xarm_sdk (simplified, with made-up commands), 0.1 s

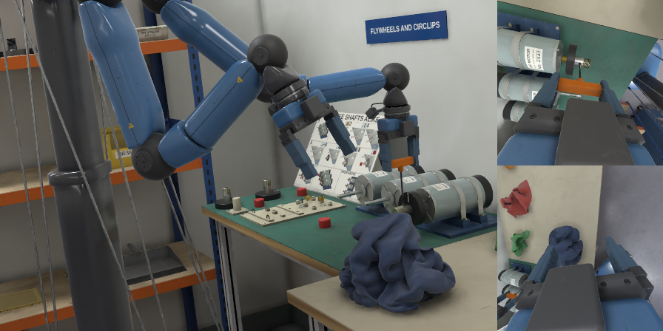R 506 -306 330, 43 -9 -90, -65 -72 -24, 94. L 650 226 203, 0 0 -100, -81 -58 0, 75. Camera 595 -1547 562, -19 97 -18, 98 17 -11
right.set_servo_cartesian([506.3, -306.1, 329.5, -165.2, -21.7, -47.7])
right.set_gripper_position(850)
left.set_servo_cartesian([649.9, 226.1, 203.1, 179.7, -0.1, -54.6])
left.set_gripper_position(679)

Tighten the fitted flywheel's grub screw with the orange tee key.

right.set_servo_cartesian([506.2, -306.1, 329.5, -165.2, -21.7, -47.7])
left.set_servo_cartesian([650.7, 226.2, 201.8, 179.8, -0.1, -34.8])
left.set_gripper_position(589)
